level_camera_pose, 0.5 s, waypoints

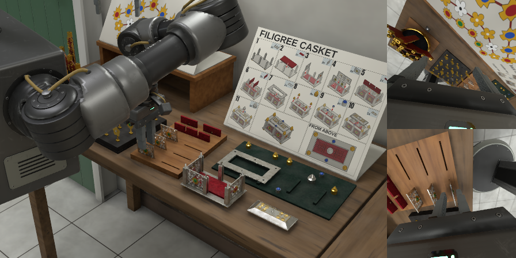R -118 729 1123, 0 100 0, -58 0 -81, 24. L -222 501 1483, 0 100 0, 98 0 -20, 110. Base. Camera 788, 0 52 85, 100 -1 0
R470682531500600500442500419024 L445625621500600500598500480110 B500500500

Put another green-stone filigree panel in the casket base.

R470683531500600501442500419000
